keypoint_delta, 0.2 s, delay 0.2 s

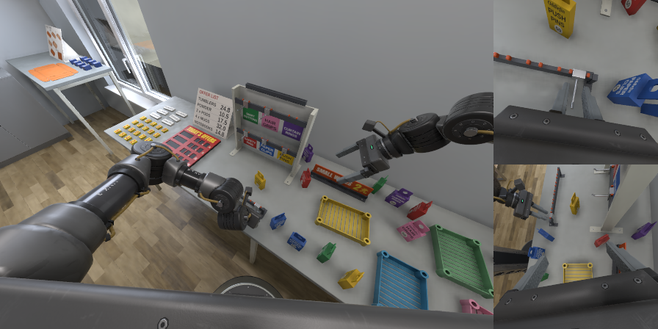R 317 423 357, -54 82 18, 31 0 95, 110. L 27 646 301, 33 82 47, 82 0 -57, 25. Base. Camera 692, 0 76 65, 100 0 0

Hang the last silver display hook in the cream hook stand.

R500500500500500500500500500 L503519504479500514520500485 B500500500
